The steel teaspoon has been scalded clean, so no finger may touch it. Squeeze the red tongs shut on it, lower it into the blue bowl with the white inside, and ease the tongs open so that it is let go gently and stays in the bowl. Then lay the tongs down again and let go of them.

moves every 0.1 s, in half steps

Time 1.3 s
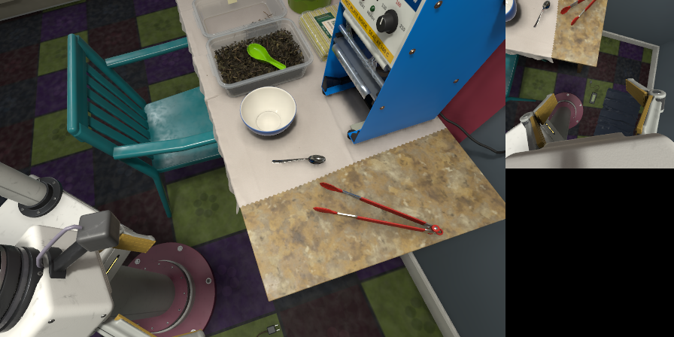C564 R466600254540592504562477425144

hold
R510498506502500499500
R523494515504502496494
R550488529511502490500
R578480544517504485496
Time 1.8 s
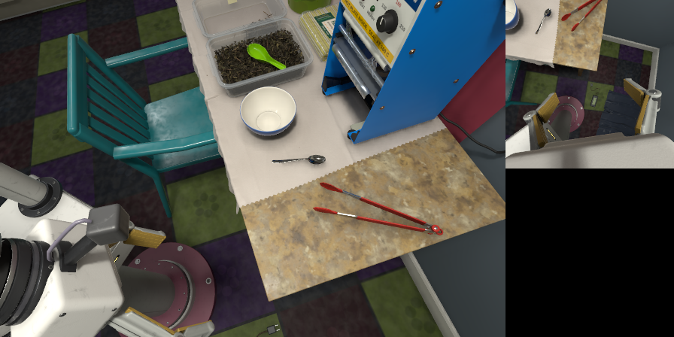C564 R471599257543590507560477423135

R604474556522506482500
R619470564523510479495
R628468564524512477500
R632468564523514475494
R635468560523518475500
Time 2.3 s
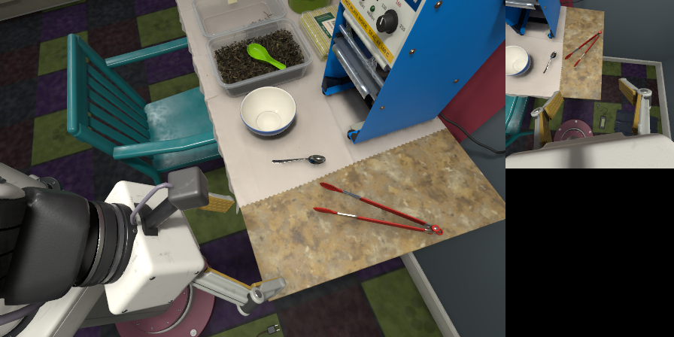C564 R496594269556581517551482416123

R638470557522520476494
R638474554522524476500
R641480550520526477493
R634488545519530479500
R624498539516532483500
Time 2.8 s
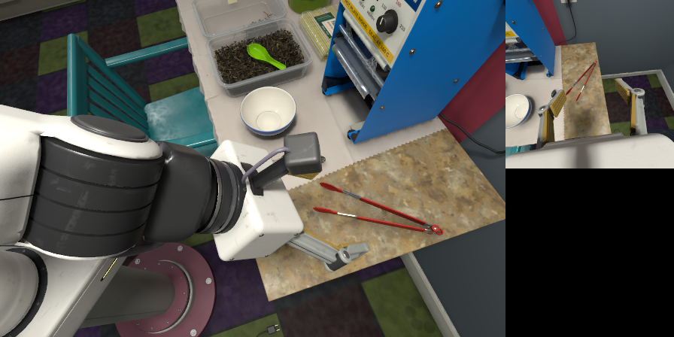C564 R523591279570570516533488406110

R613506535515532486492
R600516531512532492500
R588526528510532497500
R578536526509534500492
R573560531508538507500
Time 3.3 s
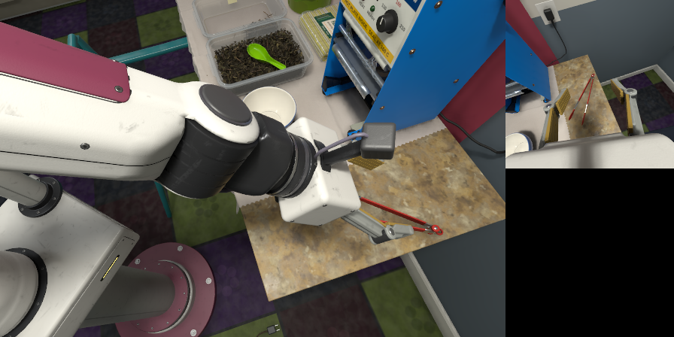C564 R542595285575566505511495401094

R565582537508542512493
R542600539508542516500
R523614547509540522494
R502626553507536528500
R488632557508532530497
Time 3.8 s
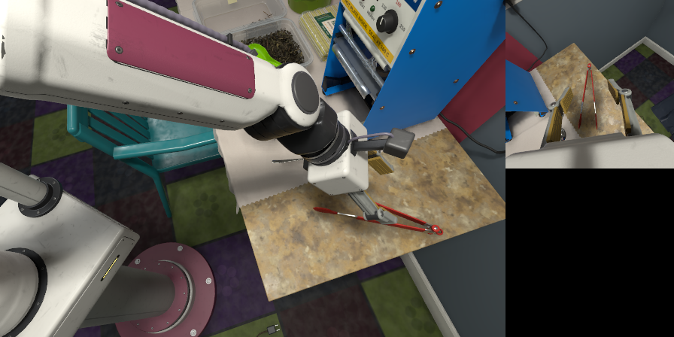C564 R549617293564576489483500401077

R486634552507526528500
R490630543505518524500
R500608527504510516500
R506582513503504510500
R510550502502502504500
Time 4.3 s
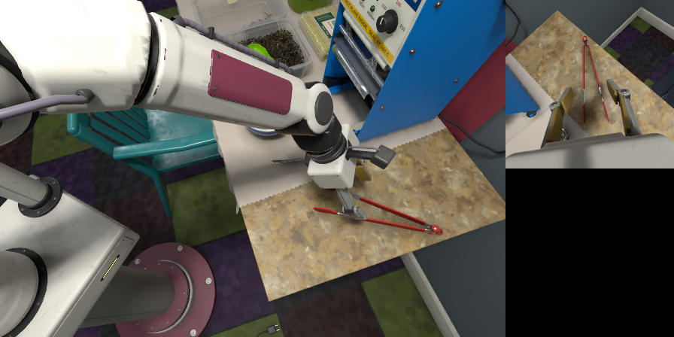C564 R548640300551585485473499404077

hold
hold
hold
hold
R510510497
R520522495500502500500
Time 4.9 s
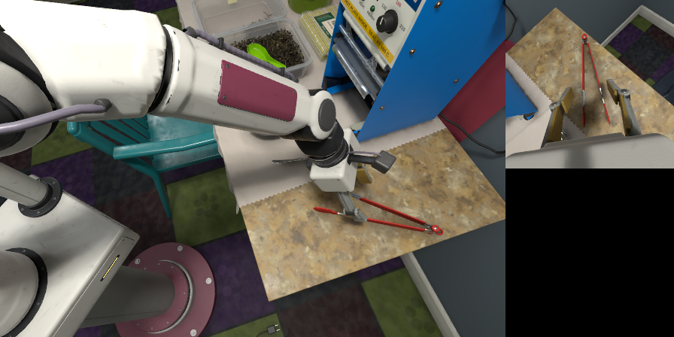C564 R549642300551585485472500404077

R534542488500504500500
R542556486500506500495
R541558484
R532552488500502500491
R522542491
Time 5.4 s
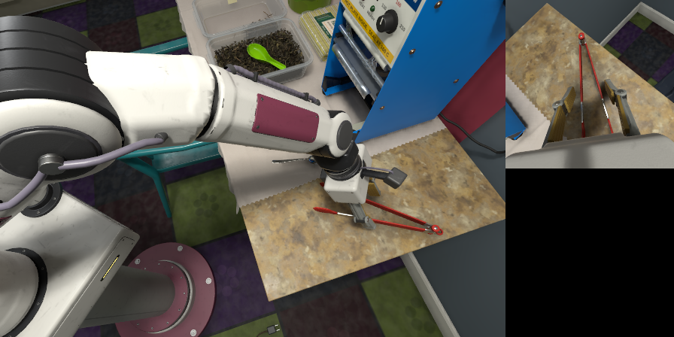C564 R556653297550585484470500405068

R515536495
hold
R504512498
hold
R500502500500500500460
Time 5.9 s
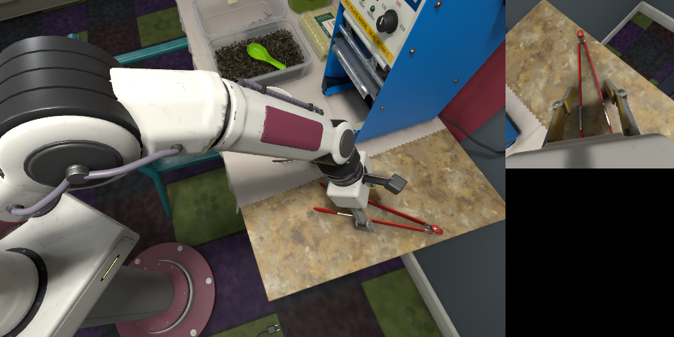C564 R558657297550585484470500405068

R500500500500500500460
R501500502500500500460
hold
R500500500500500500460
R499500498500500500478
R500500500500500500497
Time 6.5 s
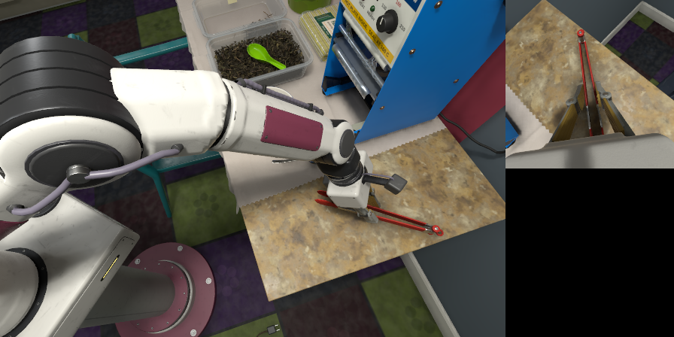C564 R558657297550585484470500405024

hold
hold
hold
R500486500
R500466500
R502434499
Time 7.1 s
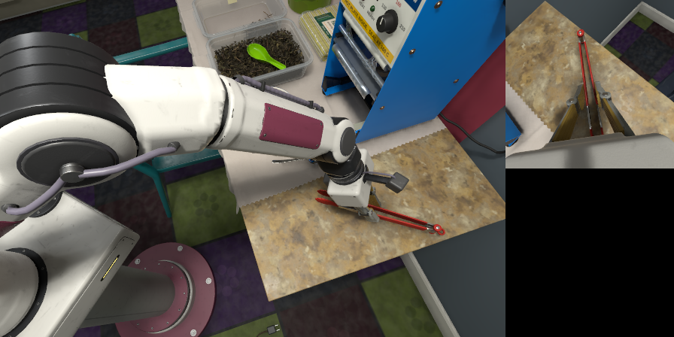C564 R558655297550585484470500405023

R499408503499500498500
R490390516494498492500
R478386536488492486500
R462400554482488478500
R453416568482484473500
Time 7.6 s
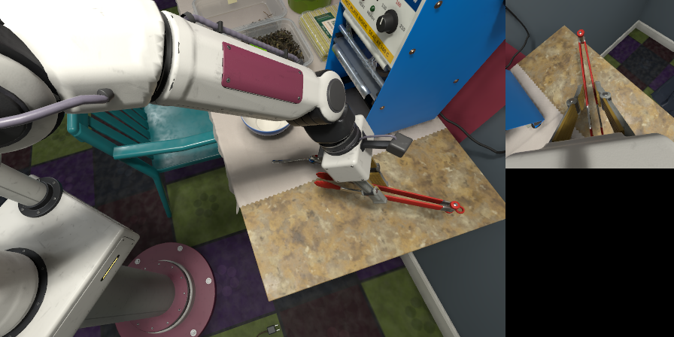C564 R555635301556580482473497404023

R441434579485480470500
R435440586489478470500
R442454594496474469500
R459466603502472468500
R485488599505472469500
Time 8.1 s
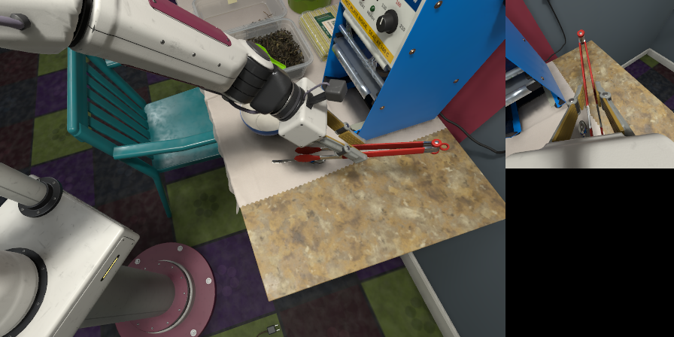C564 R543623321577563489489495401023

R505506591507476470500
R511516566505482475500
R505516542505488479500
R500508518
hold
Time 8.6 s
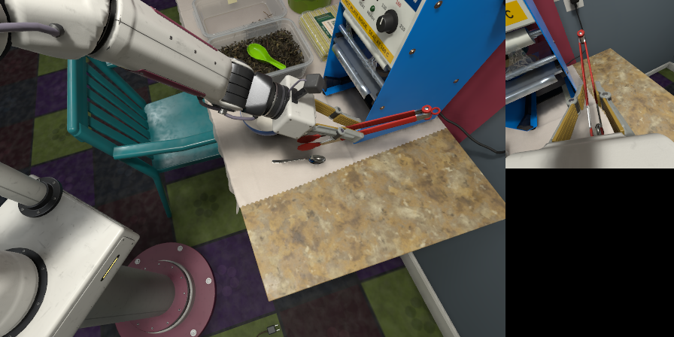C564 R544625332586551499499499400023

hold
R500500500
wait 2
R500512500501500497500
R500526500
R498548501
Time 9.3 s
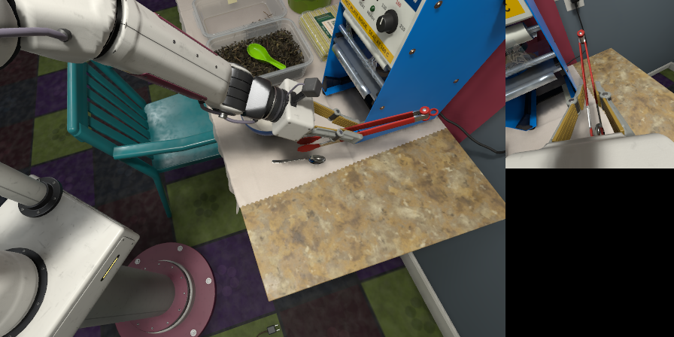C564 R544628332587550500500500400023

R497558499499500498500
R498558501
R497550499501498497500
R498538501
R498534501
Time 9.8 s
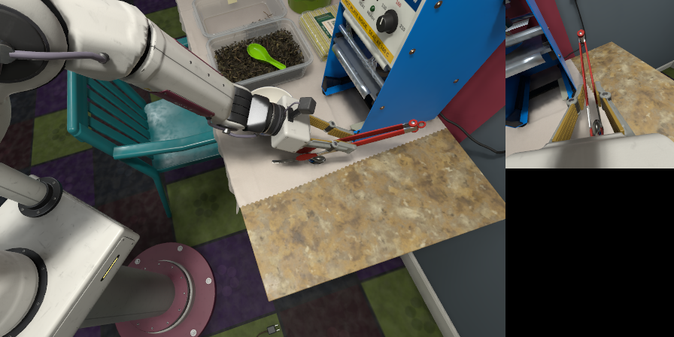C564 R543638332587548500500500400023

R500530500
R500526500
R500516500
hold
hold
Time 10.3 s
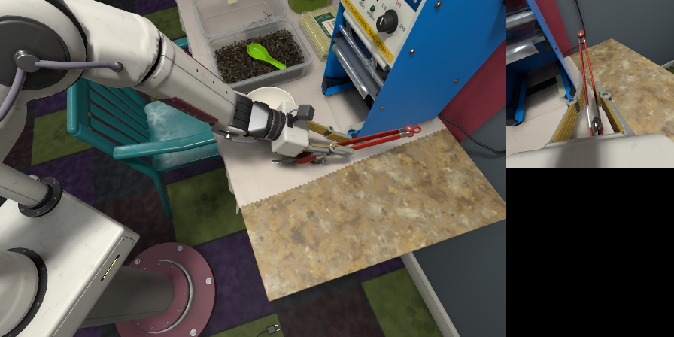C564 R543642332588548501500500400023

R500500500500500500494
hold
hold
hold
hold
hold
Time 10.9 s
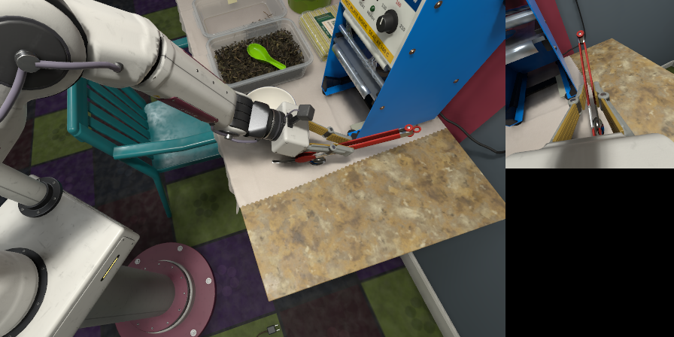C564 R543642332587548501500500400018

R500500500500500500491
R500500500500500500491
R500500500500500500492
R500500500500500500492
R500500500500500500492
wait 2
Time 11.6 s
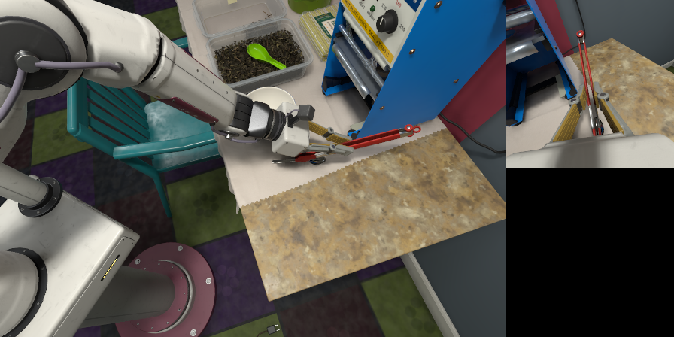C564 R544642332587549501500500400016

hold
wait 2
R499484498
R501466497498502501500
R504438496497502504500
R507416492496504511500
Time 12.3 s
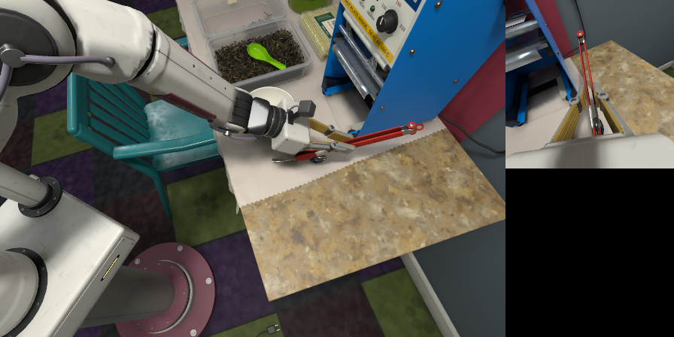C564 R544639332587549500500500400016

R501388493500506513500
R485374492502510513500
R452378484507520505500
R427396474507530496500
R426422481507540492500
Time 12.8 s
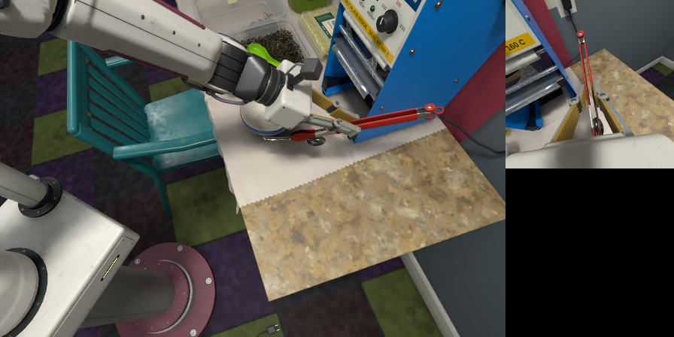C564 R538615329584554493491502400016

R444444499504546491500
R470470533503548496500
R485490563504546503500
R478506582504544509500
R458514590504542513500
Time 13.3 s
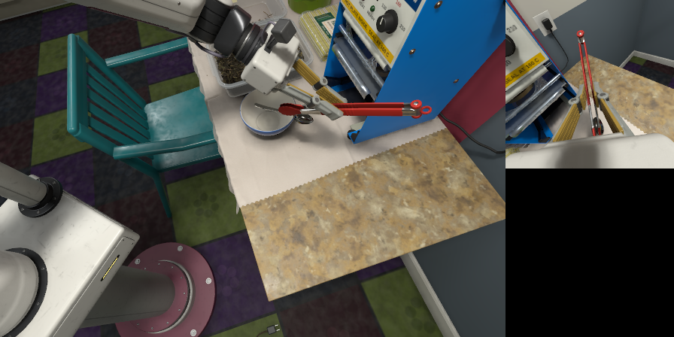C564 R531608335578554469460505409016

R434526587504538516500
R417540581501534520500
R426550563498524514500
R449554541496516506500
R474544520496506500500
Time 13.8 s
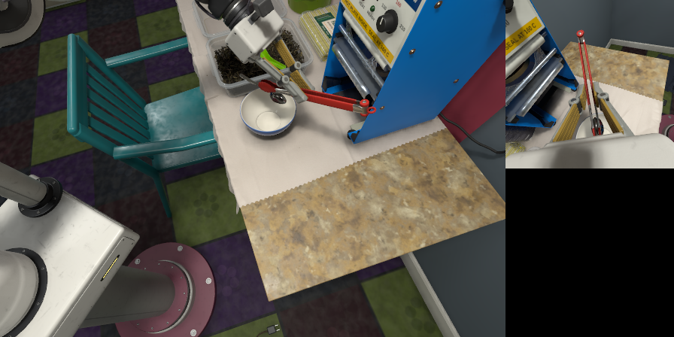C564 R517615350564561453440500420016

hold
hold
hold
hold
hold
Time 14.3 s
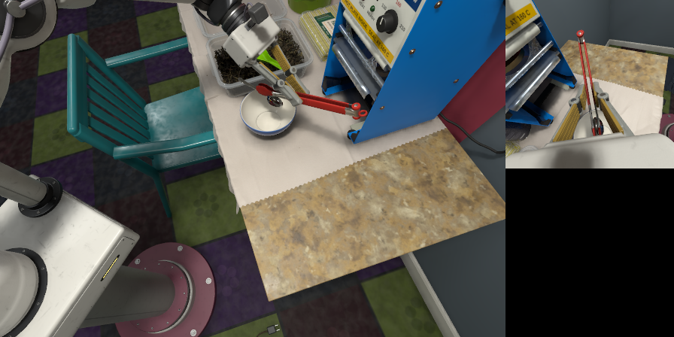C564 R516619351564560452440500420016

hold
hold
hold
hold
hold
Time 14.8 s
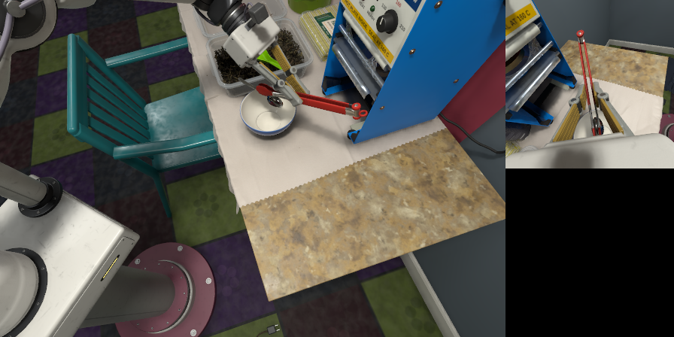C564 R516619351564560452440500420016

hold
hold
hold
hold
hold
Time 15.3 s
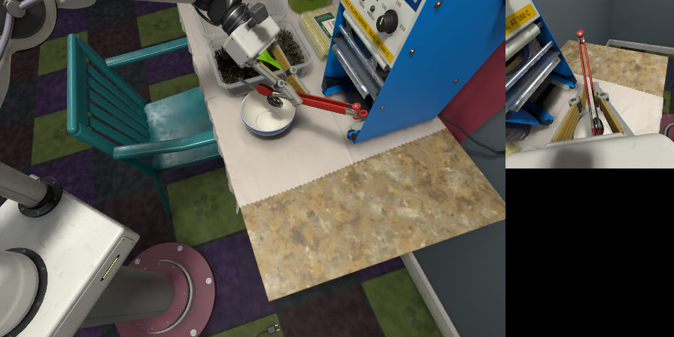C564 R516619351564560452440500420016

hold
R498516501497500495500
R495534503494502492500
R491552504489500487500
R491558504488500486500
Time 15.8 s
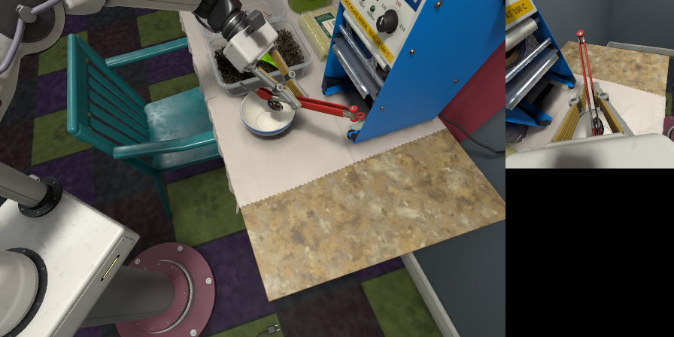C564 R516623351565556450439500421016

R492550506
R496540504494500492500
R496530502
R498524501498500496504
R498516501
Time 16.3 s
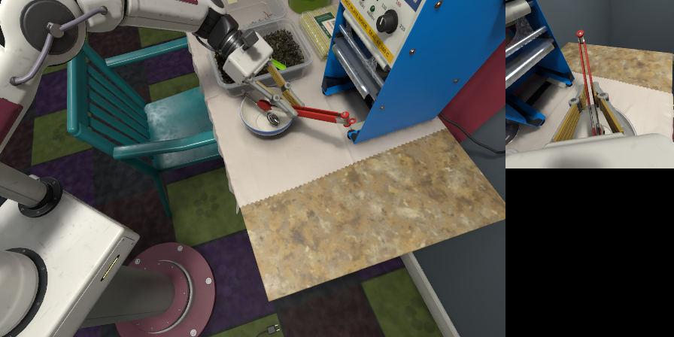C564 R515631352568551448439500421016

R500510500499500498510
R500504500499500498503
R500500500
hold
hold
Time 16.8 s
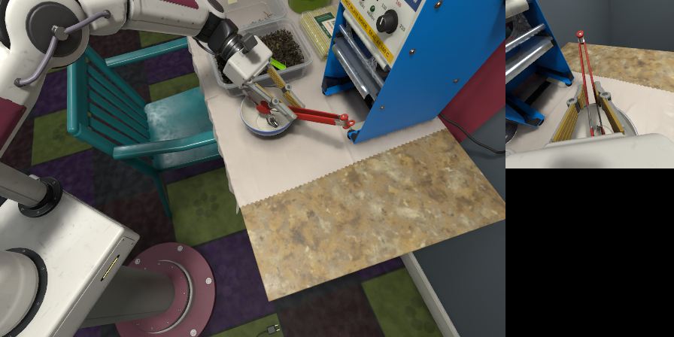C564 R515633352569550447439500421020

hold
R500500500500500500503
hold
hold
hold
